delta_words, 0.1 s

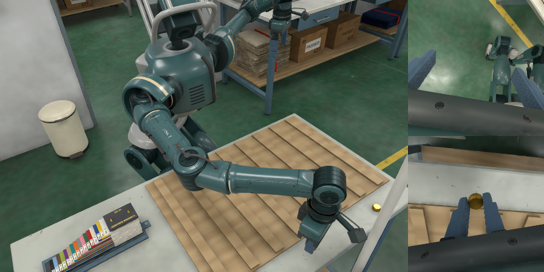R 221 700 424, 0 100 -1, -64 -1 -77, 21. L 271 556 1213, 1 100 0, -47 1 -88, 110. Base. Camera 1570, -4 63 77, 100 6 0

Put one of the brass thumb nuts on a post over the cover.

R left 32 up 47 away 7 cw 1 close 21 L right 0 B500500500
